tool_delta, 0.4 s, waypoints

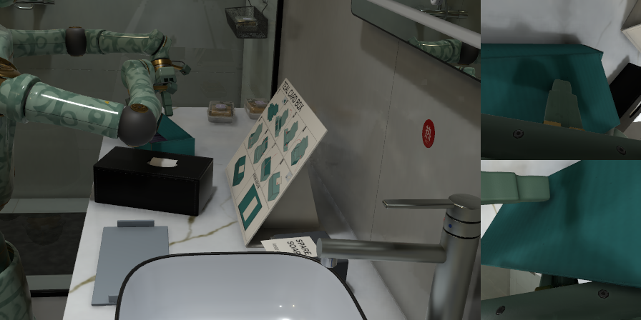R -240 573 1720, 3 81 59, 47 51 -72, 0. L -182 552 1755, 23 84 -49, 33 -54 -77, 0. Base. Camera 658, 2 37 93, 100 -5 0

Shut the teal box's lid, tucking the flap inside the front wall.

R499498498500500500501 L495495508501499500500 B500500500
